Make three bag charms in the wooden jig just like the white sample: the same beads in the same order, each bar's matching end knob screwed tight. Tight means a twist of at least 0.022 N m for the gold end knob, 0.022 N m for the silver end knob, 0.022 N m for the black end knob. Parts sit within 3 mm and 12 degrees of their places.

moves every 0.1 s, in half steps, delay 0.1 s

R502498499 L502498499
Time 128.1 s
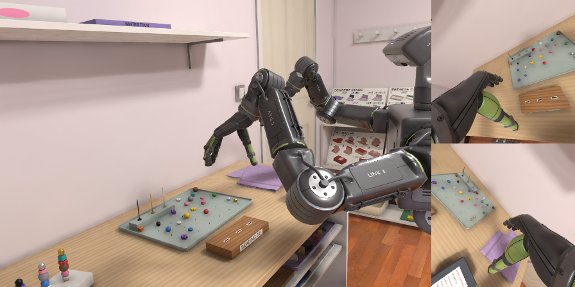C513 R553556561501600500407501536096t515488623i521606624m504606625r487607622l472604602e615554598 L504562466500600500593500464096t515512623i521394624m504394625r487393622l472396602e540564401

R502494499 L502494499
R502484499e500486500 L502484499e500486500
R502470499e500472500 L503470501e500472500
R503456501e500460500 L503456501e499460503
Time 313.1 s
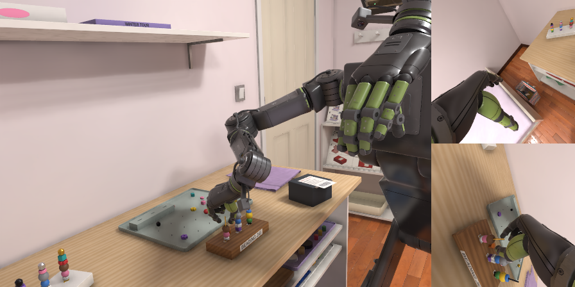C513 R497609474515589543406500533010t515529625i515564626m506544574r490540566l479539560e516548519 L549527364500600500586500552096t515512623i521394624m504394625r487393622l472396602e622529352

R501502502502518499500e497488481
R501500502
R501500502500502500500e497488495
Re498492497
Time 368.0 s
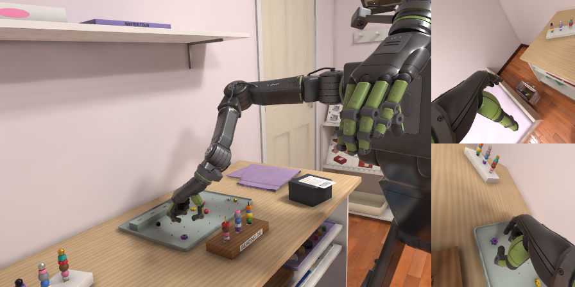C513 R467616486497600501402497482017t517524606i518570608m506544574r490541566l479540560e518528551 L549527364500600500586500552096t515512623i521394624m504394625r487393622l472396602e622529352

R494524502498482501500
R500514500500490500500
R501506502500496500500
R502500499
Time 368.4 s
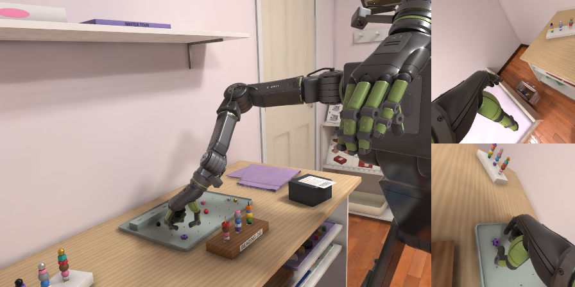C513 R465620486497600500404497473017t517524606i518570608m506544574r490541566l479540560e518529551 L549527364500600500586500552096t515512623i521394624m504394625r487393622l472396602e622529352

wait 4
R502496499
hold
R502496499
hold
hold
R502510499
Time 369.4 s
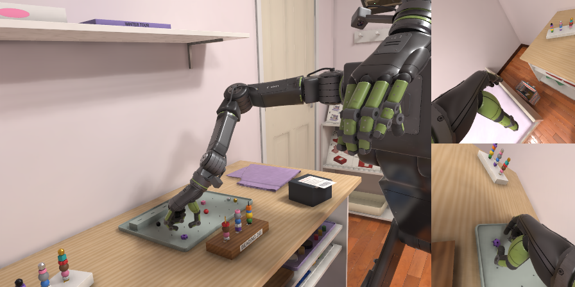C513 R465620486497600500404497473017t517524606i518570608m506544574r490541566l479540560e518529551 L549527364500600500586500552096t515512623i521394624m504394625r487393622l472396602e622529352

R502522499e495510484
R503528501500498500500e495512484
R502528499e496514486
R501524502e497514488
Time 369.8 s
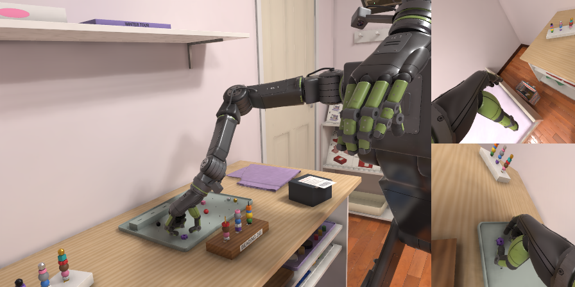C513 R465626486497600500404497472017t517524606i518570608m506544574r490541566l479540560e517532548 L549527364500600500586500552096t515512623i521394624m504394625r487393622l472396602e622529352

R501514502
R503506501
Ri499500500
hold
hold
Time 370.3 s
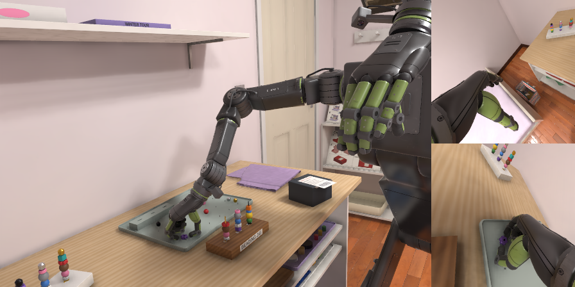C513 R465628486497600500404497472017t517525606i517570608m506544574r490541566l479540560e517533547 L549527364500600500586500552096t515512623i521394624m504394625r487393622l472396602e622529352

Rt501504501i501495500
hold
Ri501495500
Ri500495500
Rt500502500i500495500
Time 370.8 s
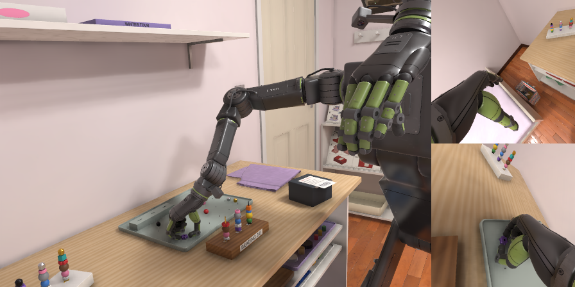C513 R465628486497600500404497472011t517528606i518564608m506544574r490541566l479540560e517533547 L549527364500600500586500552096t515512623i521394624m504394625r487393622l472396602e622529352

Rt500498500i500495500
Rt500500499i500499499r500500499
Rt500503499i500498498m500500497r500500497l500500498
hold
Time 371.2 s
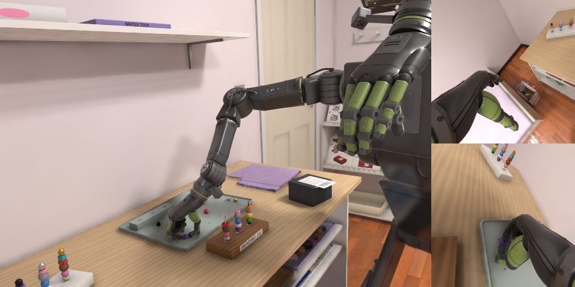C513 R465628486497600500404497472010t517528606i518562607m506544573r490541565l479540559e517533547 L549527364500600500586500552096t515512623i521394624m504394625r487393622l472396602e622529352

Rt501504500i501497499m500500497r500500497l500500497
Ri501495499m500500497r500500497
Rm500500497l501500498
Rm500500497r500500497l501501498
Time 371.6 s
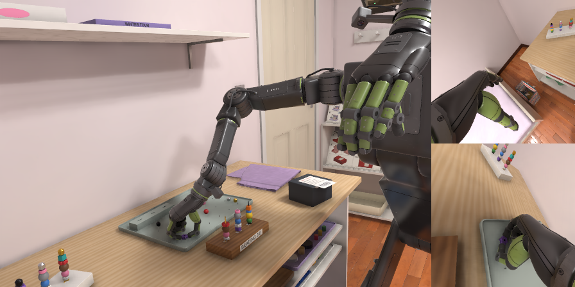C513 R465628486497600500404497472008t518530606i518562608m506544569r490540562l479540556e517533547 L549527364500600500586500552096t515512623i521394624m504394625r487393622l472396602e622529352

hold
R501498502m500500497r500501497l500500498
R501492502l500500498
R501482502
R502470499
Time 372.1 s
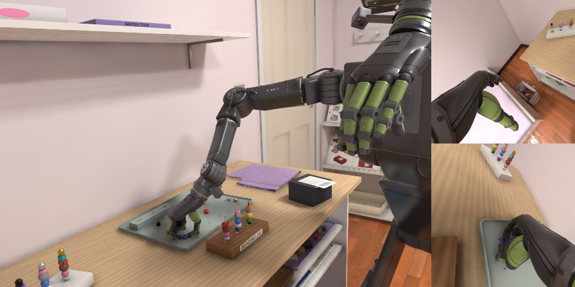C513 R465627486497600500404497472008t518530607i518562608m506544566r490541558l479540553e517532548 L549527364500600500586500552096t515512623i521394624m504394625r487393622l472396602e622529352

R504464500500504500500t499502498m500501499r500501499l500501499
R510460501500508500500
R521456503500514500500
R538456504500520500500
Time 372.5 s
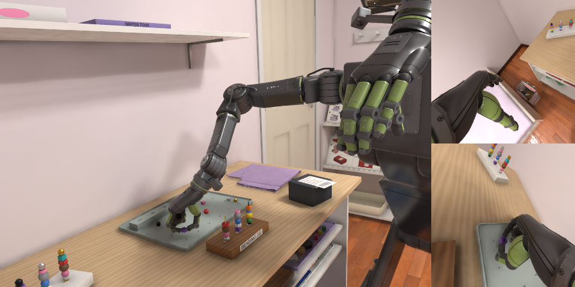C513 R466620486497600500403497476008t518530606i518562608m506545565r490542557l478541552e518528551 L549527364500600500586500552096t515512623i521394624m504394625r487393622l472396602e622529352

R558454506500524500500
R573452506500526500500
R586452509500526500500
R596452510500526500500
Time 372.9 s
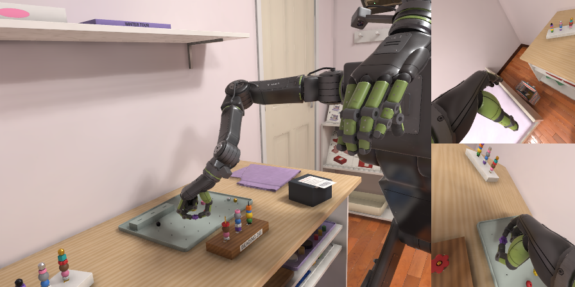C513 R479610488497600500400497494008t518530606i518562608m506545564r490542557l478541552e520526556 L549527364500600500586500552096t515512623i521394624m504394625r487393622l472396602e622529352

R601452509502526499500e502488506
R602454511502524499500e498486497
R599460510502524499500
R587468511502526499500
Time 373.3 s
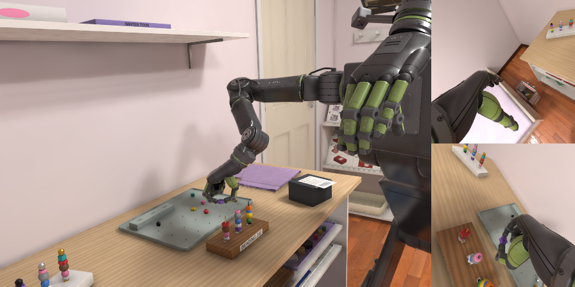C513 R500600490496600501401496513008t518530606i518562608m506545564r490542557l478541552e521523557 L549527364500600500586500552096t515512623i521394624m504394625r487393622l472396602e622529352

R574478508502524499500
R557488504502522499500
R543498504502518499500
R525506503499512498500
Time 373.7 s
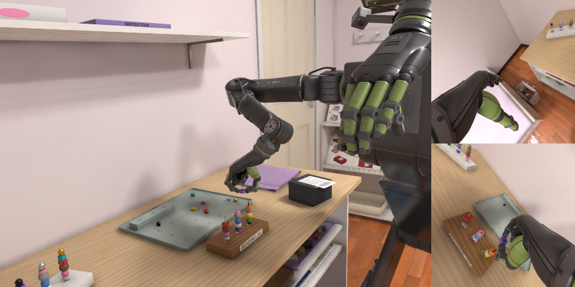C513 R514596492496600502405496529008t518530606i518562608m506545564r490542557l478541552e518525551 L549527364500600500586500552096t515512623i521394624m504394625r487393622l472396602e622529352

R513508501499508498500
hold
hold
hold
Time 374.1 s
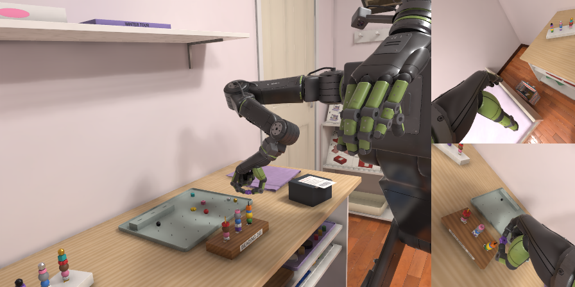C513 R516598492497600502406496534008t518530606i518562608m506545564r490542557l478541552e518526550 L549527364500600500586500552096t515512623i521394624m504394625r487393622l472396602e622529352

hold
hold
R501500502
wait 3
R501500502
R501504502
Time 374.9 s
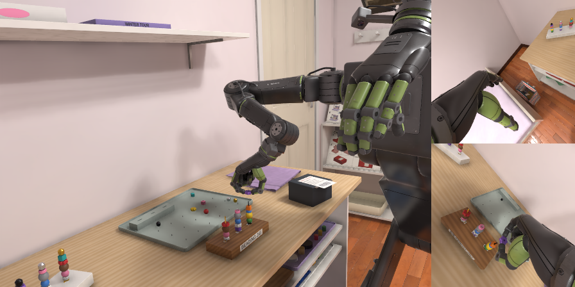C513 R516598492497600502406496534008t518530606i518562608m506545564r490542557l478541552e518526550 L549527364500600500586500552096t515512623i521394624m504394625r487393622l472396602e622529352

R501508502
R503510501
R502510499
R500510500
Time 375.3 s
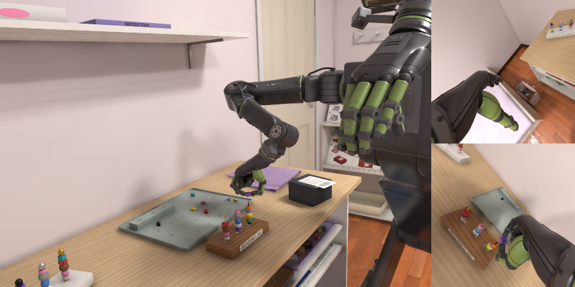C513 R516600492497600502406496534008t518530606i518562608m506545564r490542557l478541552e517527550 L549527364500600500586500552096t515512623i521394624m504394625r487393622l472396602e622529352

R501508502
R501508502
R501510502
R503510501
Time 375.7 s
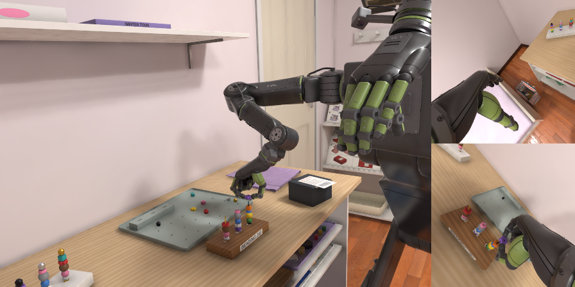C513 R516602492497600502406496534008t518530606i518562608m506545564r490542557l478541552e517528550 L549527364500600500586500552096t515512623i521394624m504394625r487393622l472396602e622529352

R503508501
R502508499
R500510500
R501510502
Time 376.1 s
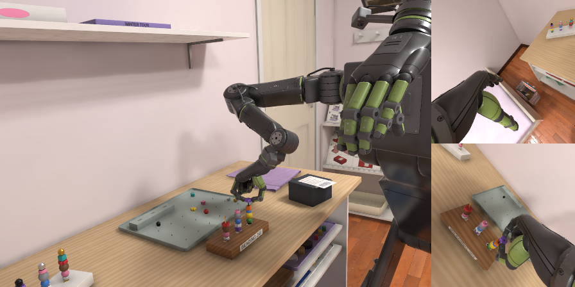C513 R516605492497600502406496534008t518530606i518562608m506545564r490542557l478541552e517530549 L549527364500600500586500552096t515512623i521394624m504394625r487393622l472396602e622529352

R503510501
R503508501
R501506502
hold
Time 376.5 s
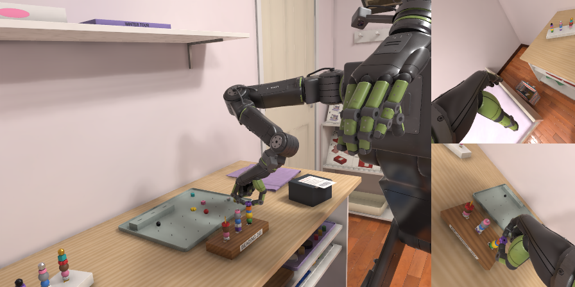C513 R516607492497600502406496534008t518530606i518562608m506545564r490542557l478541552e517531548 L549527364500600500586500552096t515512623i521394624m504394625r487393622l472396602e622529352

hold
hold
Rt500501500i500497499
Rt499500500i500499500
Rt500498500i500502500
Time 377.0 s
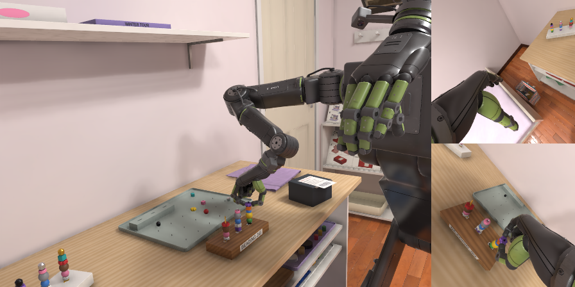C513 R516607492497600502406496534009t518530607i518563609m506545564r490542557l478541552e517531548 L549527364500600500586500552096t515512623i521394624m504394625r487393622l472396602e622529352

Rt500495501i500504500
Rt500494500i500506499m500499502r500500502l500500502
Ri499505499m500499505l500499504
Rt500500499m500499507r500498506
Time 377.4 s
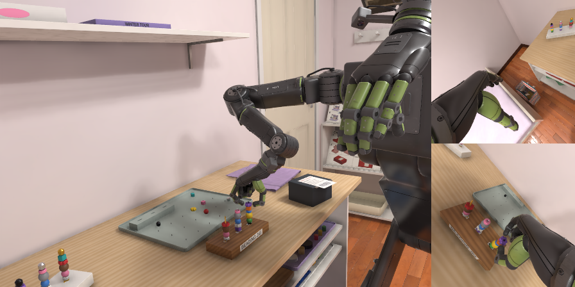C513 R516607492497600502406496534017t517524607i518568608m506544567r490542559l478541554e517531548 L549527364500600500586500552096t515512623i521394624m504394625r487393622l472396602e622529352

Ri499500500m500500506l501498505
R503496501m500500505r500500503l501499503
Rr500500502l501499503
R500494500r500500502
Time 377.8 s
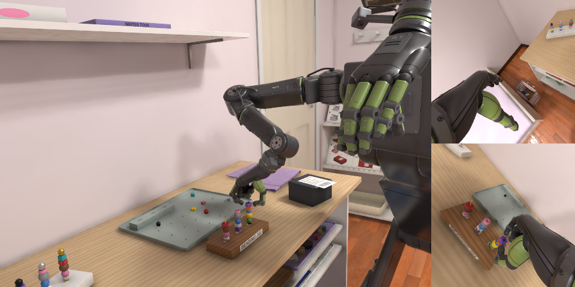C513 R516607492497600502406496534016t517525606i517569608m506544574r490541564l479539559e517531548 L549527364500600500586500552096t515512623i521394624m504394625r487393622l472396602e622529352

R500490500l500500501
R503480501
R503468501r500500501
R503464501
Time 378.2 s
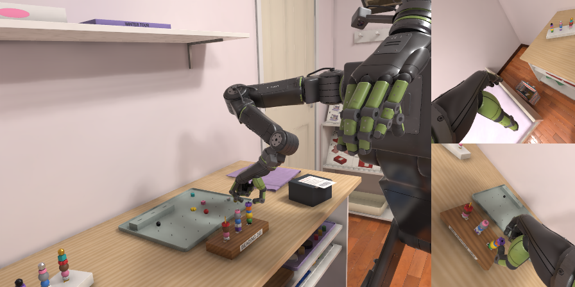C513 R516603492497600502406496534015t517526606i517569608m506544574r490540565l479539560e517529549 L549527364500600500586500552096t515512623i521394624m504394625r487393622l472396602e622529352

R503472501
R500484500
R500492500
hold
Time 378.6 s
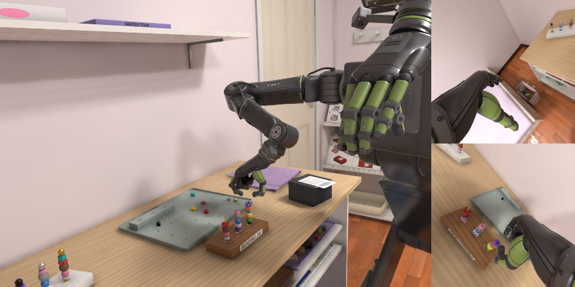C513 R516600492497600502406496534015t517526606i517569608m506544574r490540566l479539560e518527550 L549527364500600500586500552096t515512623i521394624m504394625r487393622l472396602e622529352

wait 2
Rt500499501i500501502
Rt500494509i498508510
Rt502481517i498522517
Rt499473516i498530513
Rt500470508i500524505
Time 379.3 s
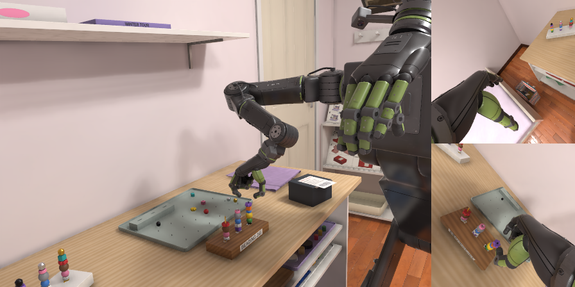C513 R516599492497600502406496534036t518514620i514585623m506544574r490540566l479539560e518527550 L549527364500600500586500552096t515512623i521394624m504394625r487393622l472396602e622529352

Rt498480501
Rt498490499i501506499
Rt498496499
hold
hold
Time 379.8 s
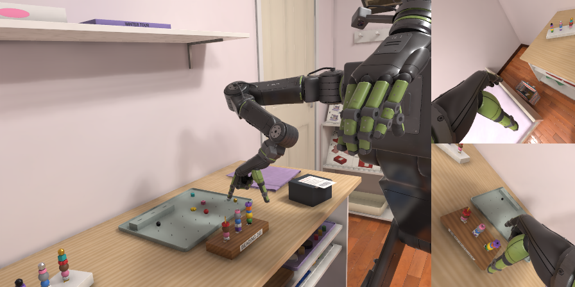C513 R516600492497600502406496534072t516487623i515606624m506544574r490540566l479539560e518527550 L549527364500600500586500552096t515512623i521394624m504394625r487393622l472396602e622529352

R500494504500506500500t500512501i500489501
R498488508500510500500t500513502i500489502
R490488518500516500500t500514501i500487501
R484490531500520500500i500487500
R475494547500522500500t500505499i500489500e516488537
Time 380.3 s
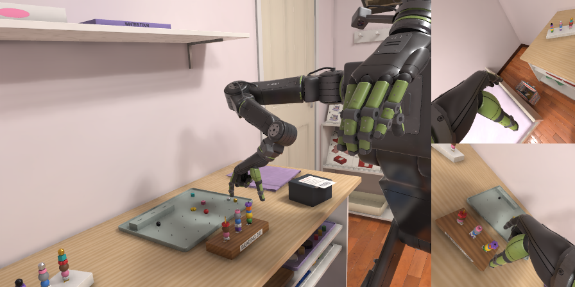C513 R514598495497600502409497542051t516502625i515592626m506544574r490540566l479539560e519526553 L549527364500600500586500552096t515512623i521394624m504394625r487393622l472396602e622529352

R465498560500524500500t499509500i499489500
R457504575499524498500t500511500i500488500
R451506583499522498500t500510500i500488500
R448510590500522500500t500508500i500487500
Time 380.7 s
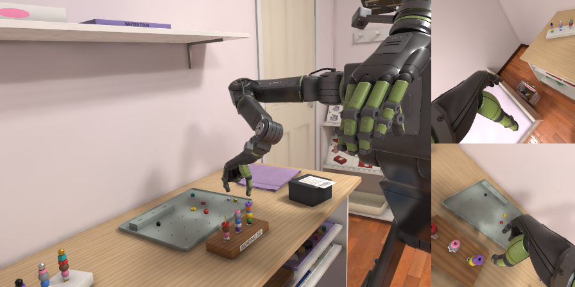C513 R506598509499600502418498557033t515512625i515576626m506544574r490540566l479539560e526525566 L549527364500600500586500552096t515512623i521394624m504394625r487393622l472396602e622529352

R448512590500522500500t500509500i500494500
R450514589500522500500t500509500i500494500
R449514587500522500500t500510500
R449514587501522502500t500503499i501493499
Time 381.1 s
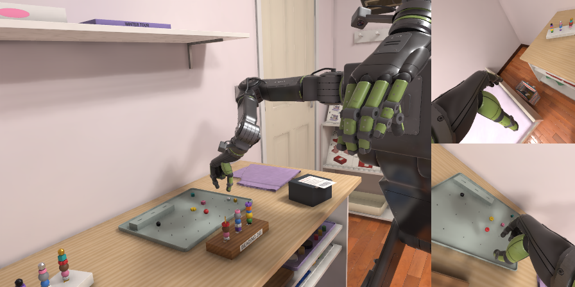C513 R494602528500600502429499570018t515522625i515567626m506544574r490540566l479539560e536525577 L549527365500600500586500552096t515512623i521394624m504394625r487393622l472396602e622529352

R450516589501524502500t500505500i500499500
R450516589500524500500t500503500
R450516589500522500500e508496509
R449516587498522501500e504496502
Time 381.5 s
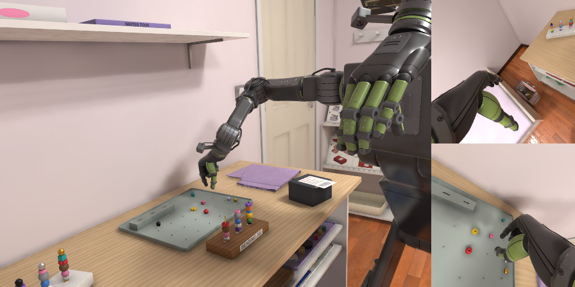C513 R483606547501600502442499581011t515528625i515565626m506544574r490540566l479539560e540525581 L549527365500600500586500552096t515512623i521394624m504394625r487393622l472396602e622529352

R451518583499522503500e493498497
R456520576501522502500
R464518563500522500500
R475518549500520500500
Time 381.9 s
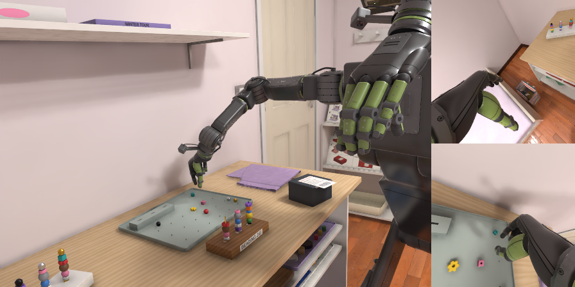C513 R472610564501600501456499590011t515528625i515565626m506544574r490540566l479539560e538526579 L549527365500600500586500552096t515512623i521394624m504394625r487393622l472396602e622529352

R481516533501518502500
R490514518501514502500
R496510509500508500500
R502504503500504500500
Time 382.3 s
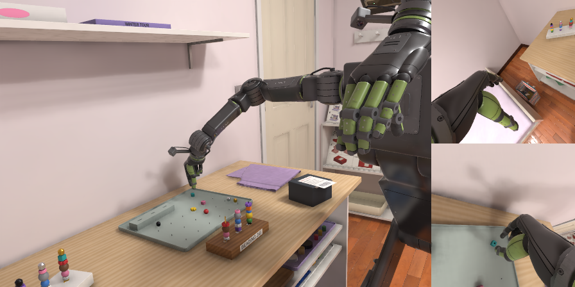C513 R468614570501600501467499594011t515528625i515565626m506544574r490540566l479539560e535527576 L549527365500600500586500552096t515512623i521394624m504394625r487393622l472396602e622529352

R503500501
hold
hold
hold
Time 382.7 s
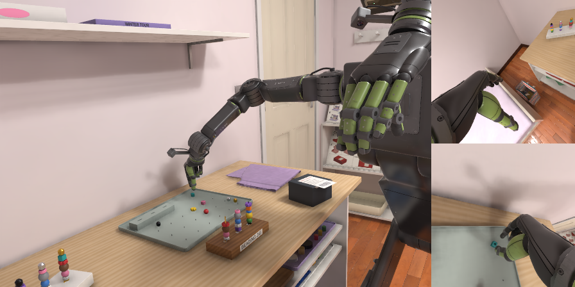C513 R468615571501600501468499595011t515528625i515565626m506544574r490540566l479539560e534527576 L549527365500600500586500552096t515512623i521394624m504394625r487393622l472396602e622529352

hold
hold
R503496498
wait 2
R502496499
hold
R502498499
R502508499
R503518501
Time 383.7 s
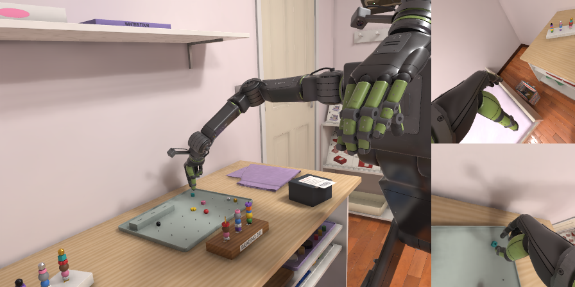C513 R468615571501600501468499595011t515528625i515565626m506544574r490540566l479539560e534527576 L549527365500600500586500552096t515512623i521394624m504394625r487393622l472396602e622529352

R503524501
R503526501
R502522499
R503514501
